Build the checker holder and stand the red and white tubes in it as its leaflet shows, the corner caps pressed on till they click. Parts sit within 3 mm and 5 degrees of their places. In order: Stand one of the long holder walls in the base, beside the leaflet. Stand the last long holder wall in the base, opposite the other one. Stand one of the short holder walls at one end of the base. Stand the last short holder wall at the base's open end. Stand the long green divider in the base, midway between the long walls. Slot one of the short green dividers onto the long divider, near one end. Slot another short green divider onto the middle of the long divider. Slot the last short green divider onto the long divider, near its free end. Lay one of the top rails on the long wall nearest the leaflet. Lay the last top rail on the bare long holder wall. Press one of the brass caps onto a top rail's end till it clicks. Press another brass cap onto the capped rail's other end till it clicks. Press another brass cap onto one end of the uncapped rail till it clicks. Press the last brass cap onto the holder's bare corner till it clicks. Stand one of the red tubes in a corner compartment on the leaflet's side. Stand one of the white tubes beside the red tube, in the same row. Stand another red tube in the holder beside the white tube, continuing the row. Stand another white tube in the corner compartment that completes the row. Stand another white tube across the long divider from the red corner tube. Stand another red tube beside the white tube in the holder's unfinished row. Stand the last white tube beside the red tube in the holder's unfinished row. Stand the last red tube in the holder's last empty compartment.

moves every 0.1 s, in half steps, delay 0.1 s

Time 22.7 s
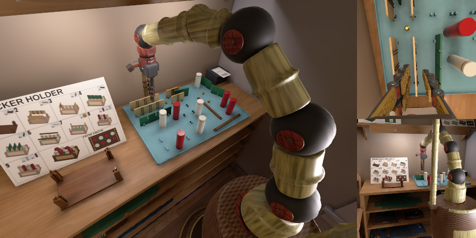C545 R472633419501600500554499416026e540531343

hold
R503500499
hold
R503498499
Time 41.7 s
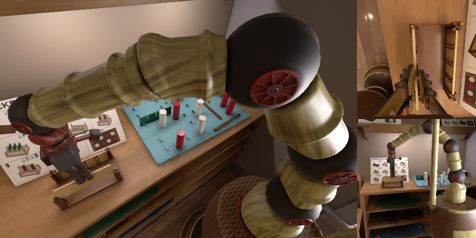C545 R433636311501600500447500585007e529524299

R503540499
R503540499
R503532499499500502500
R503522499
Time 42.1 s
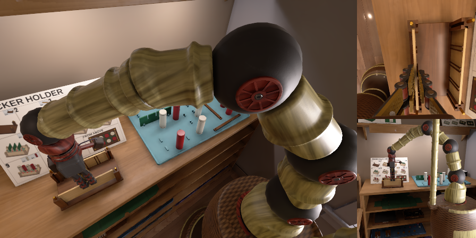C545 R433645311501600500447500585007e526527299

R504508498
hold
hold
R503496499500500500500
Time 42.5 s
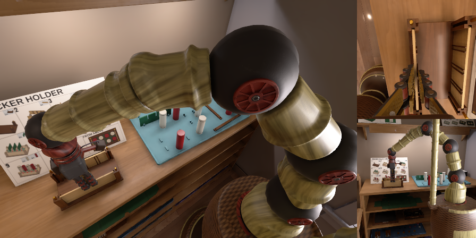C545 R433646311500600500447500585007e526527299

hold
hold
hold
R503496499500500500511
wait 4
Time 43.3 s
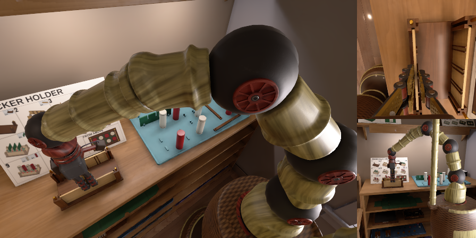C545 R433646311500600500447500585016e526527299

hold
hold
R503484499
R503468499500500500497
R509452508500502500500
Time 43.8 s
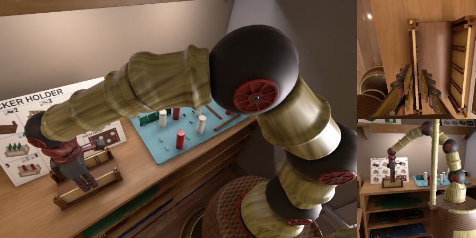C545 R433645311500600500447500585018e526527299

R517444522500504500500
R533448550500516500500
R548458575498532499500
R556474587498548499500
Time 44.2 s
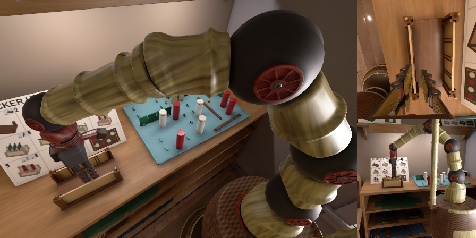C545 R438634319500600500455500589015e534521302

R554484588501560498500
R554490586501564498500
R553492583501566498500
R554492581503566499500
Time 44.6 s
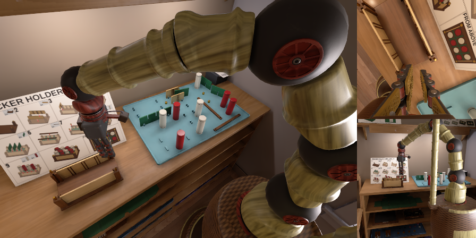C545 R449631339500600499498501600015e541519308

R554492581503566499500
R551492582501566498500
R550492584501566498500
R551494582501566498500
